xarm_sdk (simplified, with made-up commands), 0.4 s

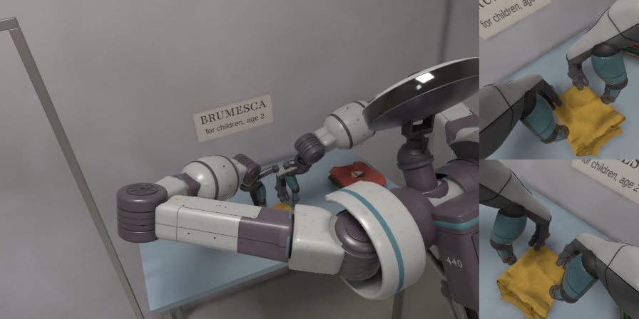R 632 59 108, -22 14 -97, 97 9 -21, 50, tips 21 23 153, 30 93 155, 6 93 154. L 639 166 107, -25 -9 -96, -94 25 22, 50, tips 21 -23 153, 30 -93 155, 6 -94 155. Base. Camera -385 609 1030, 80 -30 -53, -42 -90 -13
right.set_servo_cartesian([631.8, 58.8, 107.5, -167.8, -8.9, 93.2])
right.set_gripper_position(355)
right.move_thumb(21.2, 23.0, 153.2)
right.move_index(29.9, 93.1, 154.5)
right.move_middle(6.0, 93.1, 154.4)
left.set_servo_cartesian([639.5, 165.9, 107.0, 167.1, -8.5, -102.8])
left.set_gripper_position(357)
left.move_thumb(21.5, -22.9, 153.4)
left.move_index(29.8, -92.9, 154.7)
left.move_middle(5.7, -93.7, 154.8)
base.move(0.0, 0.0, 0.0)

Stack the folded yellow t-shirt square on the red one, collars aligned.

right.set_servo_cartesian([691.3, 53.7, 91.0, -167.8, -9.0, 92.7])
right.move_thumb(21.4, 22.7, 153.3)
right.move_index(29.8, 93.2, 154.5)
right.move_middle(6.0, 93.1, 154.3)
left.set_servo_cartesian([692.7, 162.3, 90.3, 167.2, -8.3, -102.4])
left.set_gripper_position(360)
left.move_thumb(21.6, -22.6, 153.4)
left.move_index(29.8, -93.0, 154.7)
left.move_middle(5.7, -93.8, 154.8)
base.move(-0.1, 0.0, 0.0)
